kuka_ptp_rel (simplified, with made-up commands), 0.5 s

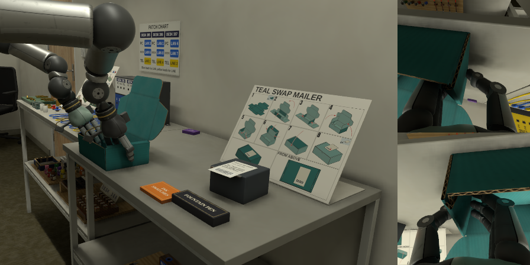R joints 91 26 -107 106 -68 -29 77, 570 -93 38, 43 1 -90, -1 100 1, 22, tips 0 -19 144, 23 23 146, 0 20 146, -23 21 146. L joints 85 44 -106 115 -50 -32 59, 559 127 31, 46 -20 -86, 8 98 -18, 3, tips 0 11 142, 23 -9 147, 0 -9 146, -23 -10 146. Torso joints 751. Base. Camera 82 -1060 367, 61 76 -22, 78 -62 4

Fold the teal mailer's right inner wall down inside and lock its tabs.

R: PTP_REL {A1 -0.95, A2 -2.59, A3 1.80, A4 -8.33, A5 -1.65, A6 11.31, A7 -4.87}
R: GRIP(7.5)
R: SET_thumb({thumb_x 0.0, thumb_y 11.5, thumb_z -4.0})
R: SET_index({index_x 0.0, index_y -5.9, index_z -0.7})
R: SET_middle({middle_x 0.0, middle_y -6.4, middle_z -2.0})
R: SET_ring({ring_x 0.0, ring_y -5.7, ring_z -1.4})
L: PTP_REL {A1 -0.04, A2 0.04, A3 -0.03, A4 0.01, A5 0.08, A6 -0.03, A7 -0.06}
L: GRIP(0.0)
